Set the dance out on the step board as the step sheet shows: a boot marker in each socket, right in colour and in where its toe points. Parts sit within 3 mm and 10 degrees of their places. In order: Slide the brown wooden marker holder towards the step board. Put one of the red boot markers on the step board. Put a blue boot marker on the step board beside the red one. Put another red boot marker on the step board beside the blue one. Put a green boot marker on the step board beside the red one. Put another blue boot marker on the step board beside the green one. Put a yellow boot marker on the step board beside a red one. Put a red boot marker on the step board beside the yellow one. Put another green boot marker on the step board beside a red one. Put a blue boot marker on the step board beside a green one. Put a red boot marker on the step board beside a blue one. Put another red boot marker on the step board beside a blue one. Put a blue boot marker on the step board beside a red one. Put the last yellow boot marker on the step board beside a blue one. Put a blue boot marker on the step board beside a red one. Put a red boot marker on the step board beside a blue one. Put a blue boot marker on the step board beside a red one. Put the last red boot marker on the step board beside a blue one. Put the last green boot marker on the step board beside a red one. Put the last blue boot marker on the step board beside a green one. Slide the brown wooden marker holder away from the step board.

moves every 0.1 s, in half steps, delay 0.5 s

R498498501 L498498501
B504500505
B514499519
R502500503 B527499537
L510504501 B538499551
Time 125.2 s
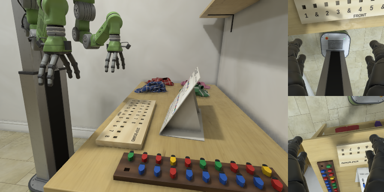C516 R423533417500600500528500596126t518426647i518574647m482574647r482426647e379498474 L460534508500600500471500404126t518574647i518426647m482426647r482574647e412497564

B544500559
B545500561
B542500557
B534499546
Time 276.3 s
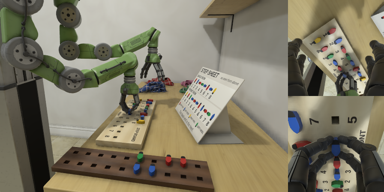C516 R482585475500600500401500517006t518489646i518511646m482510646r482489646e427535423 L513550529500600500573499432126t518574647i518426647m482426647r482574647e442511510

hold
Rt500509496i500487495m500488495r500511495
Rt500510496i500485494m500487494r500513494
Rt500509496i500488495m500489495r500511495
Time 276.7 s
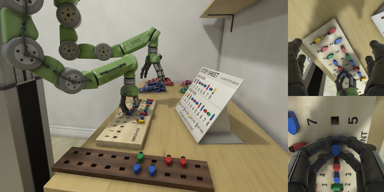C516 R482587475500600500401500517006t518489646i518511646m482510646r482489646e427536423 L513550530500600500573499432126t518574647i518426647m482426647r482574647e442511510

Rt500503499i500495499m500496499r500504499
R497500499t500499500i500501500m500501500r500499500
Rt500498500i500501500m500501500r500498500
Rt500498500i500502500m500502500r500498500
Rt500498500i500502500m500502500r500498500
Rt500497500i500503500m500503500r500497500
R497488497t500498500m500503500r500498500
R499476496i500503500m500502500
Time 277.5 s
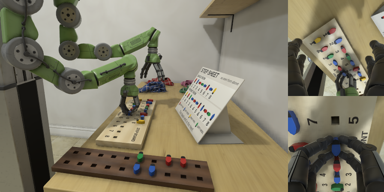C516 R482587475500600500401500517009t519487646i518513646m482512646r482488646e427536423 L513550529500600500573499432126t518574647i518426647m482426647r482574647e442511510

R505468488m500502500r500498500
R511468474t500499500
R522472449r500498501
R535478426m500501501
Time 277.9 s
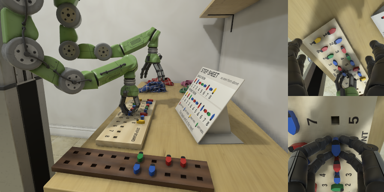C516 R482587475500600500401500517013t519485646i518514646m482514646r482486646e427536423 L513550530500600500573499432126t518574647i518426647m482426647r482574647e442511510

R546490406
R552496391i500501501
R556498386
R556500384
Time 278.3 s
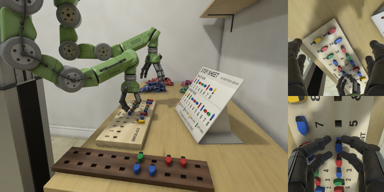C516 R485580469500600500401500517017t519484646i518517646m482516646r482484646e427533420 L513550530500600500573499432126t518574647i518426647m482426647r482574647e442511510

R556500384t500499501
R556500384
R556498386
R556498384
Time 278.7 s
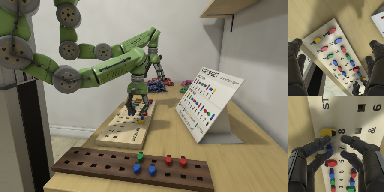C516 R496579447500600501401500517018t519483646i518518647m482517647r482483647e428533413 L513550529500600500573499432126t518574647i518426647m482426647r482574647e442511510

R556498384
R557498383
R556500386
R556500386
